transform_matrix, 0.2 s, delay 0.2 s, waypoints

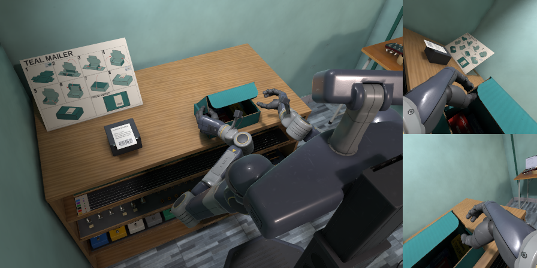R 495 -118 980, 81 40 -42, 50 -85 16, 40, tips 15 19 124, 24 75 126, 6 74 125, -10 41 66, -21 39 59. L 562 108 949, 93 -29 -21, -32 -94 -10, 0, tips 17 -38 124, 22 -52 125, 9 -51 125, -10 -43 56, -22 -41 51. Base. Camera -267 511 1839, 60 -28 -75, -41 -91 1
right matrix: 0.296 0.503 0.812 0.495 0.343 -0.849 0.401 -0.118 0.892 0.160 -0.424 0.980; gripper: 0.040; thumb: 0.015 0.019 0.124; index: 0.024 0.075 0.126; middle: 0.006 0.074 0.125; ring: -0.010 0.041 0.066; little: -0.021 0.039 0.059
left matrix: 0.172 -0.315 0.933 0.562 -0.165 -0.943 -0.288 0.108 0.971 -0.105 -0.214 0.949; gripper: 0.000; thumb: 0.017 -0.038 0.124; index: 0.022 -0.052 0.125; middle: 0.009 -0.051 0.125; ring: -0.010 -0.043 0.056; little: -0.022 -0.041 0.051
base: 0.000 0.000 0.000

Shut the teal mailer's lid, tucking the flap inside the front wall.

right matrix: 0.356 0.647 0.674 0.464 0.503 -0.741 0.445 -0.116 0.788 0.181 -0.589 1.003; thumb: 0.016 0.020 0.124; middle: 0.006 0.075 0.125
left matrix: 0.185 -0.327 0.927 0.562 -0.173 -0.939 -0.296 0.105 0.967 -0.106 -0.230 0.946; thumb: 0.016 -0.062 0.114; index: 0.020 -0.039 0.119; middle: 0.006 -0.040 0.119; ring: -0.010 -0.044 0.055; little: -0.021 -0.041 0.052
base: 0.000 -0.001 0.000
